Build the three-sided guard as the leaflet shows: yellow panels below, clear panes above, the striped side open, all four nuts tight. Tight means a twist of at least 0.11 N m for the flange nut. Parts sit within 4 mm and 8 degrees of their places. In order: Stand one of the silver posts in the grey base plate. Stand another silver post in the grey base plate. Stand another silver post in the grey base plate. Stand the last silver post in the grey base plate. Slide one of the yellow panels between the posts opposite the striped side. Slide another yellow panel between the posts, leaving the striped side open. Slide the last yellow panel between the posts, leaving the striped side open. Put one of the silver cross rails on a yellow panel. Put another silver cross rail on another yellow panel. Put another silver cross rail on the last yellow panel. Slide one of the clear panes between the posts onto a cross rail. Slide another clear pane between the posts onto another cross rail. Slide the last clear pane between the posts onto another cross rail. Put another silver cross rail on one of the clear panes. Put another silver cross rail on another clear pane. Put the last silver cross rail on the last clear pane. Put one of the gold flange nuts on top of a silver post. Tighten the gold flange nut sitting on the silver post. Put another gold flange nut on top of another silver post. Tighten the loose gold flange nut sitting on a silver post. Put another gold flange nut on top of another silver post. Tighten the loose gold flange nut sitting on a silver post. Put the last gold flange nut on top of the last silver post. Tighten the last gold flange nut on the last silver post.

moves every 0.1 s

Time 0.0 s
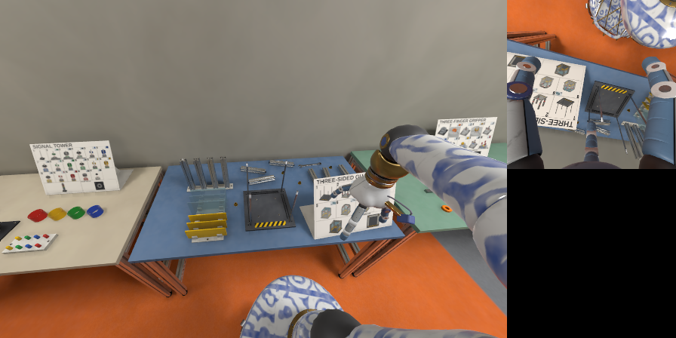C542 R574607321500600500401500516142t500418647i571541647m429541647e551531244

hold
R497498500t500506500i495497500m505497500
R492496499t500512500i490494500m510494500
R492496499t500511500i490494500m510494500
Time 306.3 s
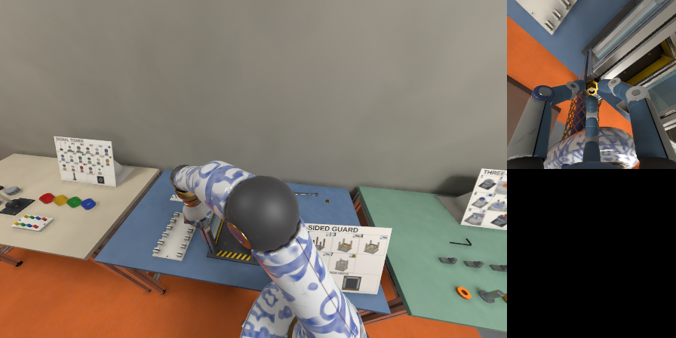C542 R452645336501600500597499525020t500482646i516510647m485509647e502546284

R500500500500444500500
R500499500500444500500
R501499501499444501500
R501500500499445501500
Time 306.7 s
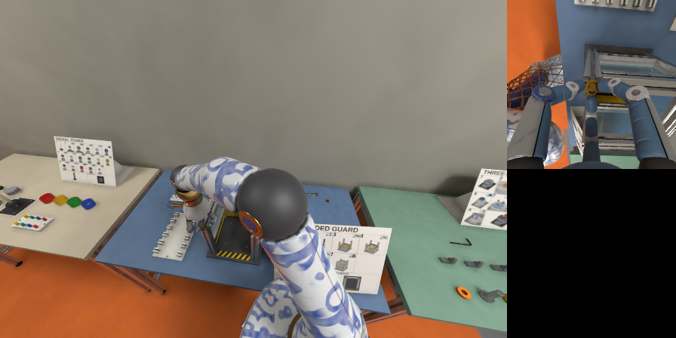C542 R452645336501600500547499588020t500482646i516510647m484509647e505545287

R500500501499445500500
R500500500500445500500
R500500500499444500500
R500500500499444500500
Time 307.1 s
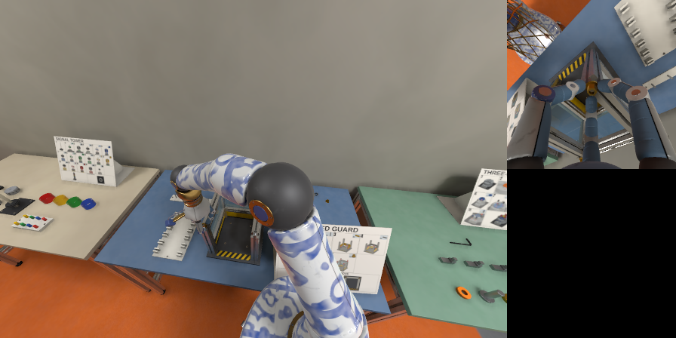C542 R452645336501600500468500595020t500482646i516510647m484509647e508546291

R500500501499444500500
R500500501499444501500
R500500500499445501500
R500500500500445500500
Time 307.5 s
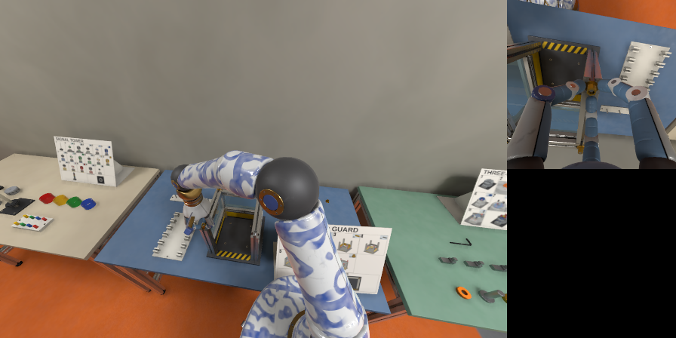C542 R451645336501600500409501541020t500482646i516510647m484509647e512547295

R500500500500444500500
R500500500499444500500
R500500500499444500500
R499500499499444500500
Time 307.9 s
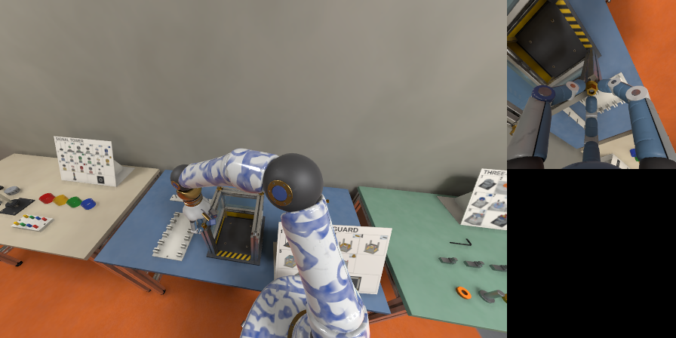C542 R451645336501600500408501461020t500482646i516510647m484509647e515548299

R500500499500445500500
R500500500500445501500
R500499500499445501500
R500500500499444500500
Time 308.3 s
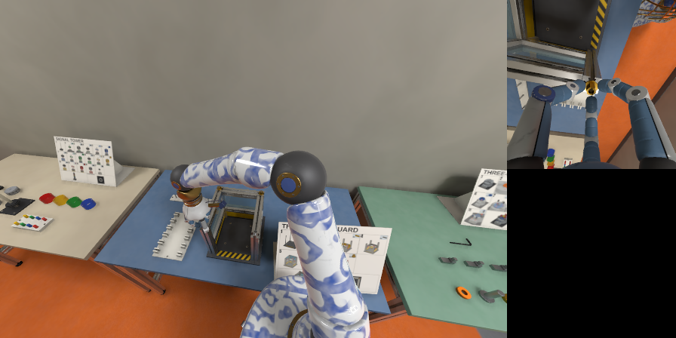C542 R451645336501600499466500406020t500482646i516510647m484509647e518550304

R500500500500444500500
R501500500500447500500t500502500i498499500m502499500
R500501499500466500500t500505500i496497500m505497500
R500502499500487500500i496497500
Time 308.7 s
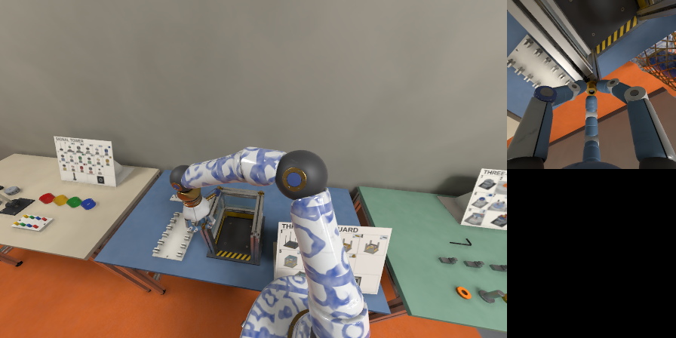C542 R451645336502600500527499404015t500485646i514508647m487508647e521553309

R500502500t500505500i496497500m505497500
R501501500500502500500t500505500i495497500m504498500
R500500500500521500500t500502499i496498498m503498498
R500500500500542500500t500506497i491495495m509495495
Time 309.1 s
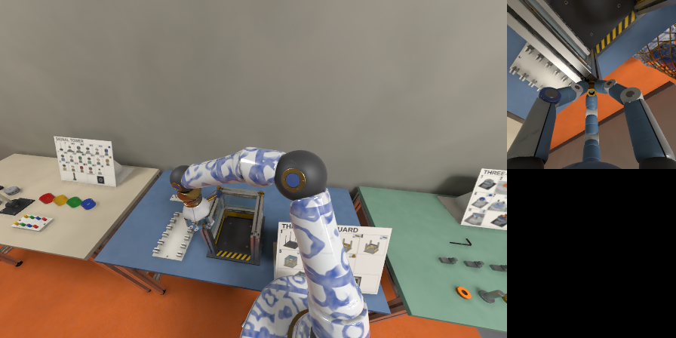C542 R451646336501600500507500400009t500487647i512506647m489506647e521553308

R500500500500554500500t500510494i486493491m514492491
R500500500500556500500t500512493i484492490m515491490
R500500500501557500500
R500499500501557500500
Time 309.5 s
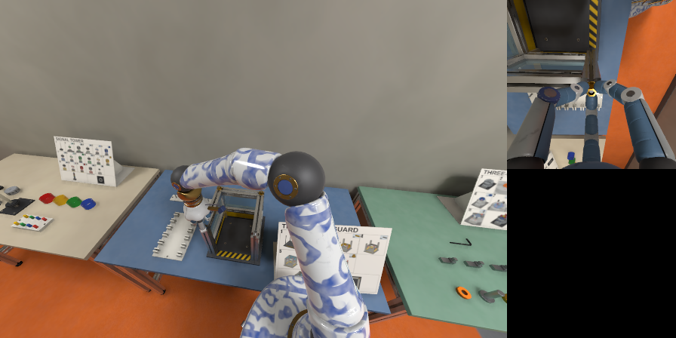C542 R451646336501600500432500427008t500487646i511506646m490506646e517550303

R501499500500556499500
R501499500500556499500
R501499500501556499500
R501499499501556500500
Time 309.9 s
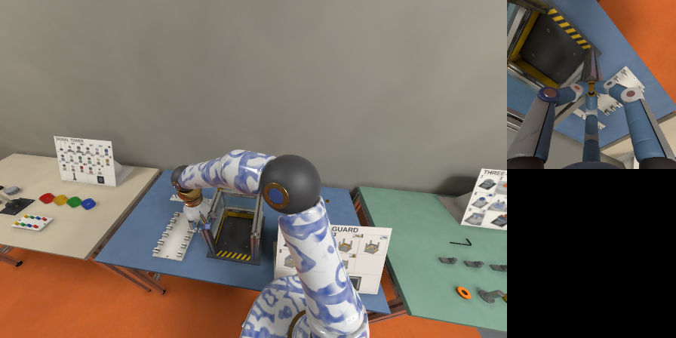C542 R451646336501600500400501501008t500488646i511506646m490506646e514548298

R501499499501556500500
R501499499500556500500
R500499499500556499500
R500499499500556499500
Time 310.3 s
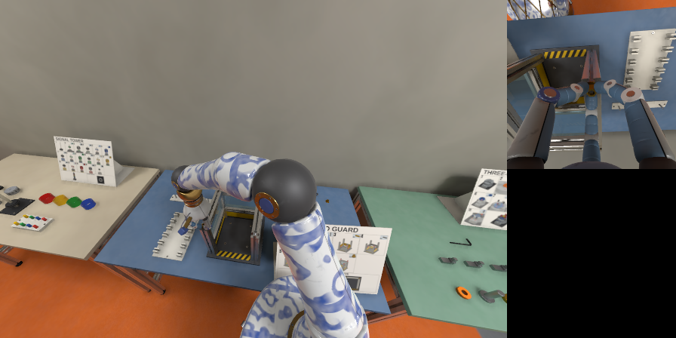C542 R452646336501600500433501574008t500488646i511506646m490506646e510546294

R500499499501556499500
R500499499501556500500
R500499499501556500500
R500499499500556500500
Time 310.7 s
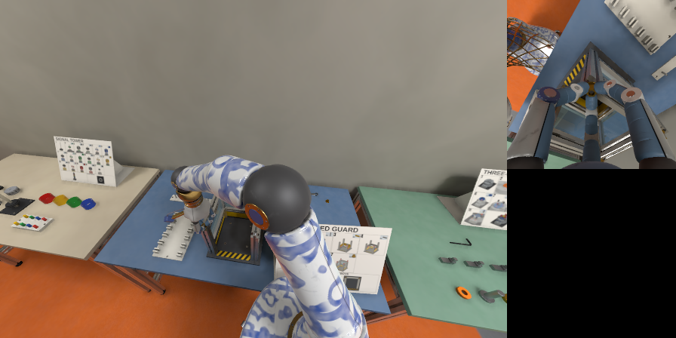C542 R452646336501600500509500600008t500488646i511506646m490506646e507546290

R500499499500556500500
R500499499500556499500
R500499499500556499500
R500499499501556500500
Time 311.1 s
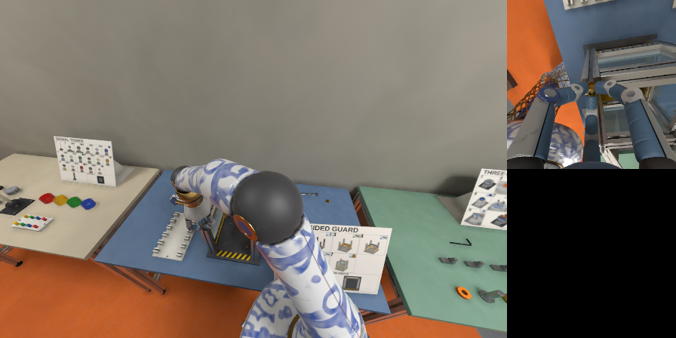C542 R452646336501600500579499561008t500488646i511506646m490506646e504546286

R500499499501556500500
R500499499500556500500t500509496i487493492m512492492
R500499500500556500500t500503498i495497497m504497497
R500499500500554500500t500499500i500501500m499500500
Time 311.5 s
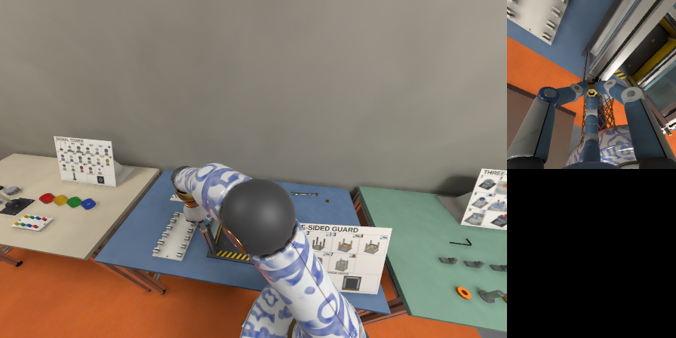C542 R452646336501600500599499483009t500487646i512506646m490506646e501546283

R500499500500535499500t500499500i501501500
R500499500500514499500t500498500i501501500m498501500
Rt500498500i502501500m498501500
Rt500497500i502502500m497502500
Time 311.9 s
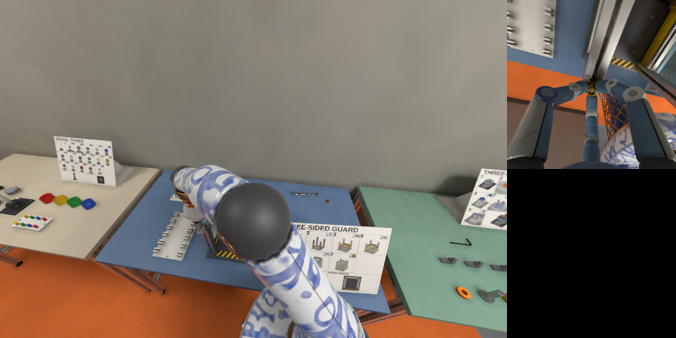C542 R452646336502600500592498462014t500485646i514507647m488508646e499546281

Rt500498500m497501500
R500500500500497500500i502501500m497501500
R501499500500479501500t500499500i501501500
R501497500500457501500
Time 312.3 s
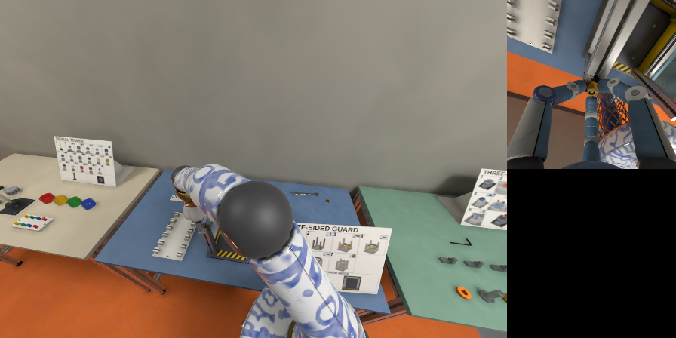C542 R452645336501600500598499482019t500483646i516509647m485509646e500546282

R501497500500445501500t500499500
R501499500499443500500
R500500500499443500500
R500500501499444500500
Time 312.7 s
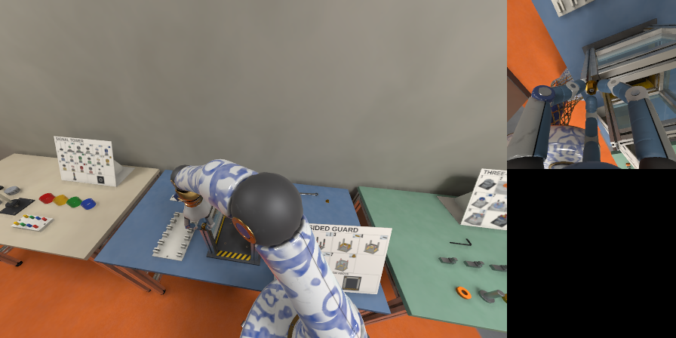C542 R452645336501600500579499561019t500482646i516509647m484509647e503545285

R500500500499444501500
R501500500499443501500
R501499500499443500500
R500499501500443500500
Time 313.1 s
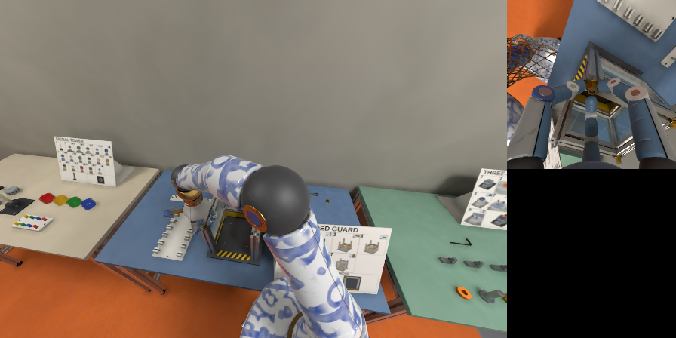C542 R452645336502600499507500600020t500482646i516509647m484509647e507546289

R499500501499443501500
R500500500499444500500
R500500500499444500500
R500500500499443500500
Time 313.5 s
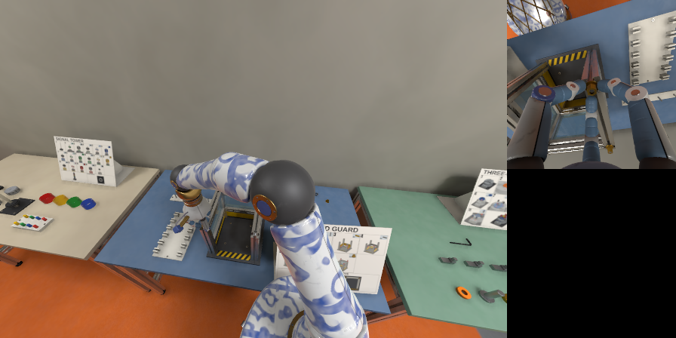C542 R452645336502600499431502572020t500482646i516509647m484509647e510546293

R500500501499443500500
R500499500500444501500
R500499500499443501500
R500500500499443500500
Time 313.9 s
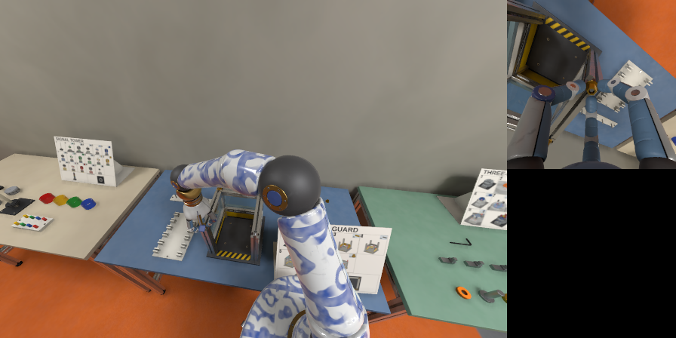C542 R452645336502600500400502497020t500482646i516509647m484509647e513547297

R500501500499443500500
R500500500500443500500
R500499499500443500500
R500500499499443500500
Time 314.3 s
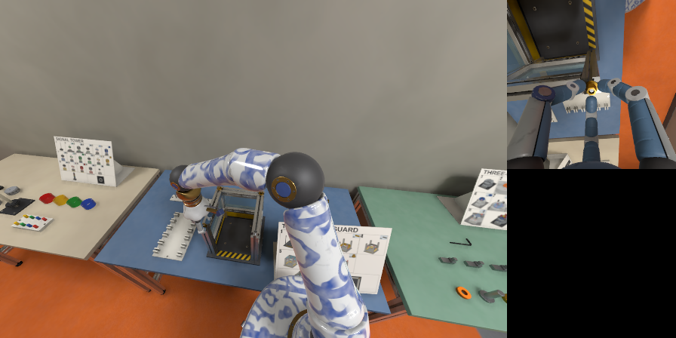C542 R451645336502600500436501423020t500482646i516509647m484509647e516549302

R500500500499444500500
R500500500499444501500
R500500499499443501500
R501500500499445500500t500501501i498498500m502499500
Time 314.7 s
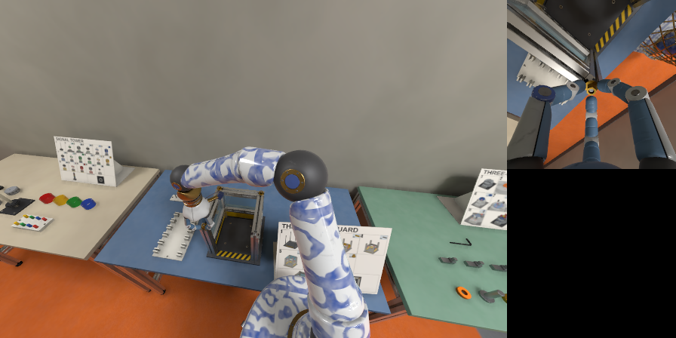C542 R451645336501600500514500401019t500482646i516509647m484509647e520552307

R501501500500464500500t500504501i495497500m504498500
R500502500m504498500
R500501499500498500500t500506500i495497500m504498500
R500500500500503500500t500505500i496498500m504497500
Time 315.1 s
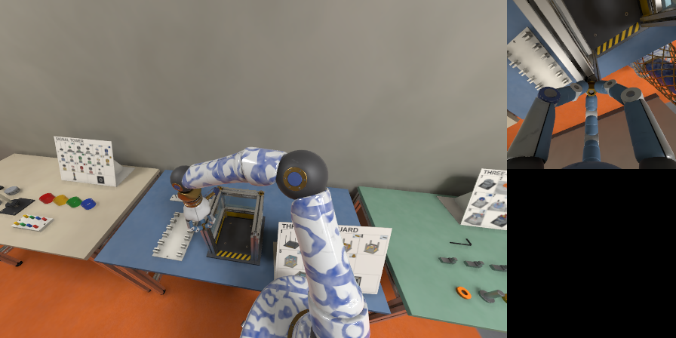C542 R451645336501600500535500406010t500487647i512507647m488507647e521553309

R500500500500521500500t500503498i495497497m504498498
R500500500500542500500t500506496i491495494m508495495
R500500500501553500500t500509494i488493492m511493492
R500500500501556500500t500511494i486493491m512492492
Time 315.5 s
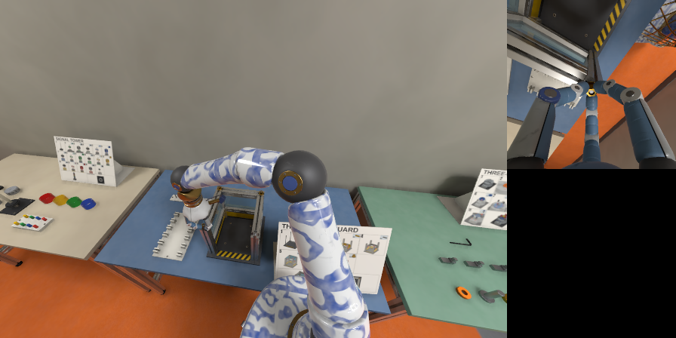C542 R451646336501600500475501403008t500488646i511505646m490506646e519551306

R500500500501556500500t500511494i484492490m513491491
R500499500501556499500t500512494m514491491
R501499500500555499500
R501500500500556500500i484493490
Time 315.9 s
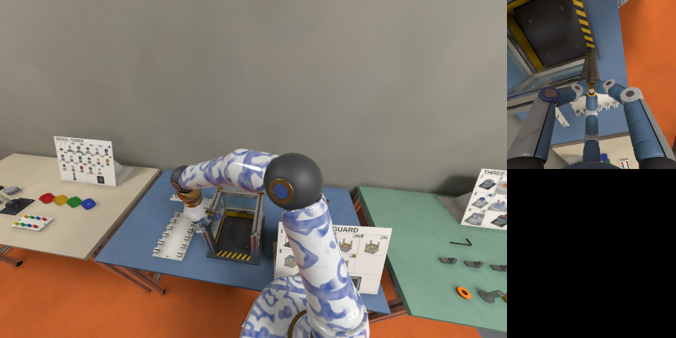C542 R452646336502600500412501452008t500488646i511505646m490507646e515549301

R501500500501556500500
R501500500501556499500
R501500500500555499500
R501500500500555500500
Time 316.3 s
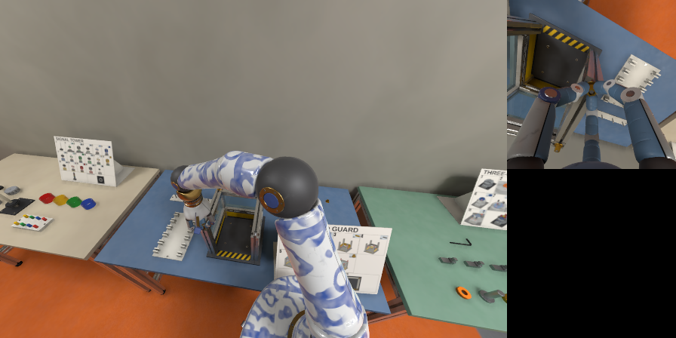C542 R452646336502600500405502532008t500488646i511506646m490507646e512547296

R501500500501556500500
R501500500501556499500
R501500500500556499500
R501500500500556500500
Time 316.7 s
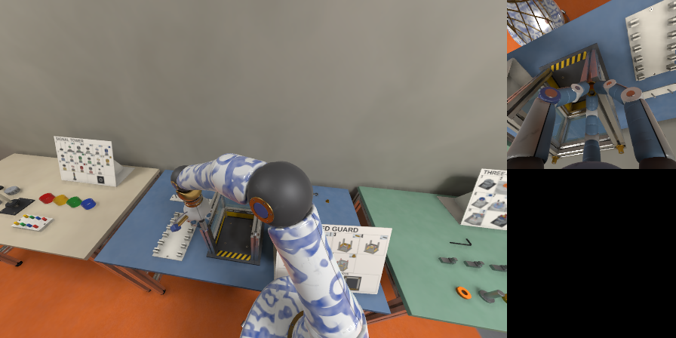C542 R452646336502600499460501591007t500488646i511506646m490507646e509546292

R501500500501556500500
R501500500501556499500
R501500500500555499500
R501500500500556500500i483494490m513490491
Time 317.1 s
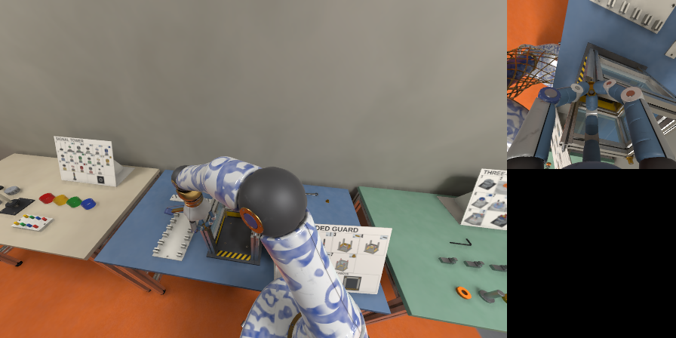C542 R452646336501600499540500592007t500488646i511505646m490506646e506546289

R501500499501555500500
R501500499501555499500
R500500499500556499500
R500500499500556499500t500509495i486495493m510492493
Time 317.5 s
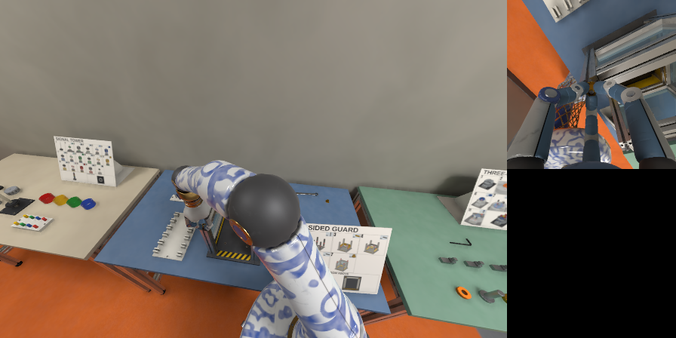C542 R452646336501600499594499533007t500488646i511506646m490506646e503546285

R500500500501555499500t500504499i495498498m504497498
R500500499501553500500t500499500i501500500m500501500
R500500500500535500500t500499500m499501500
R501500500500514500500t500498500i501501500m498501500
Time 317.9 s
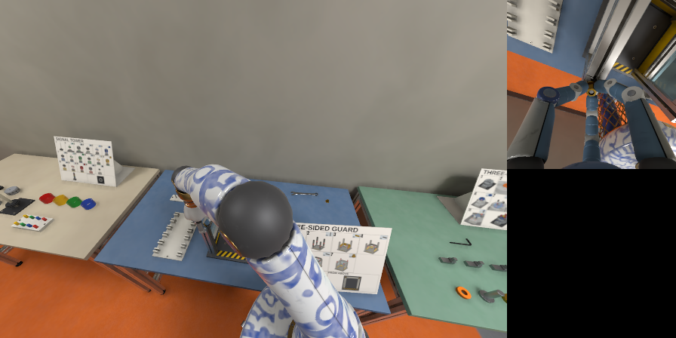C542 R452646336501600500596499472011t500486647i513506646m489507646e500546282

Rt500498500i501502500
Rt500497500i503503500m497501500
Rt500497499i502502500m498501500
hold
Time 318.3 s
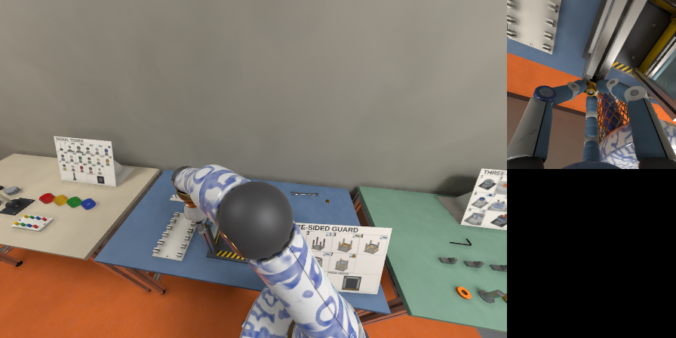C542 R452646336501600500596499472017t500483646i515508646m486508646e500546281

R500499500500497500500t500499500i501501500m498501500
R499498500500479500500
R499497500500457500500
R500498500500445500500m499500501
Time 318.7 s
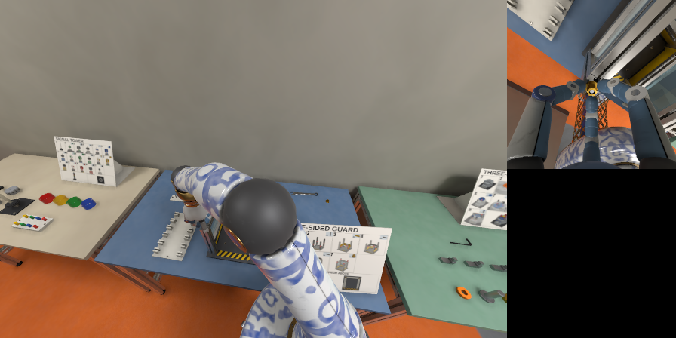C542 R452645336501600500599499513019t500482646i515509646m485509646e501546283

R501499500499443500500
R501500500499443500500
R500500500500443500500
R500500500500443500500
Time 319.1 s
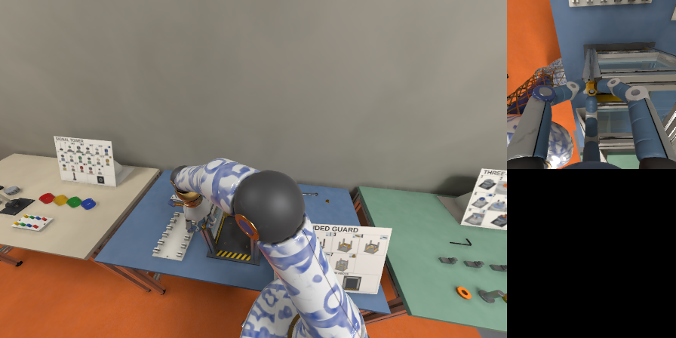C542 R452645336501600500556499583020t500482647i516509646m484509647e504545286

R500499500499442500500
R500499501499443501500
R501500501499443501500
R501500500500443500500
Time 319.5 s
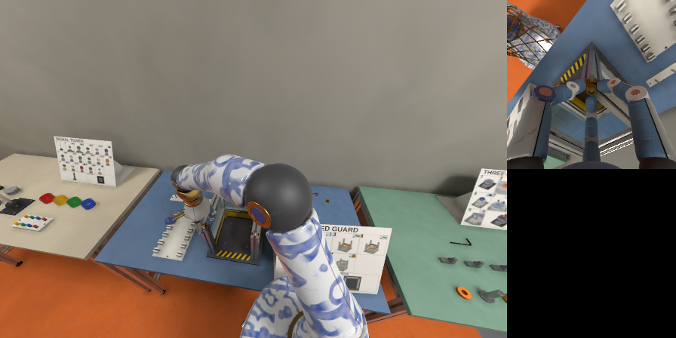C542 R452645336501600500475500597020t500482647i516509646m484509647e508546290

R500500500500443500500
R499500500499443500500
R500500500499443500500
R500500500499443500500
